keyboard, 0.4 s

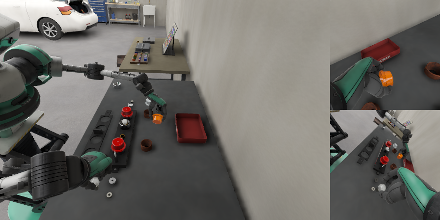R -179 454 269, 1 100 0, 13 -1 99, 15, tips 15 32 124, 23 64 126, 6 60 125, -10 43 55, -22 42 50. L -12 548 683, -4 93 -37, -99 0 11, 28, tips 15 -17 124, 15 -75 126, 6 -45 63, -10 -43 55, -22 -42 51. Base. Camera 596, 3 58 81, 100 -5 0

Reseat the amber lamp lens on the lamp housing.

R> x15 L> f9 w1 k7 x15
